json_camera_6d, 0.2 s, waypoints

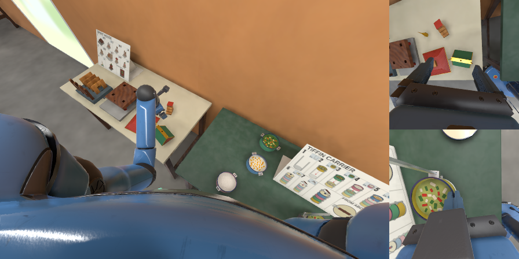R 592 525 740, 33 59 74, -54 76 -37, 5. L -193 -110 830, 0 15 99, 58 81 -12, 94. Base. Camera 965, 0 -49 -87
{"right": {"position": [0.592, 0.525, 0.740], "rotation": [0.776, 0.274, -0.568, -0.537, 0.759, -0.368], "gripper": 0.005}, "left": {"position": [-0.193, -0.110, 0.830], "rotation": [0.817, -0.572, 0.081, 0.577, 0.808, -0.121], "gripper": 0.094}, "base": [0.000, 0.000, 0.000]}

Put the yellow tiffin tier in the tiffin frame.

{"right": {"position": [0.591, 0.527, 0.744], "rotation": [0.775, 0.274, -0.569, -0.536, 0.762, -0.363], "gripper": 0.000}, "left": {"position": [-0.194, -0.110, 0.830], "rotation": [0.816, -0.572, 0.081, 0.577, 0.807, -0.121], "gripper": 0.094}, "base": [0.000, 0.000, 0.000]}
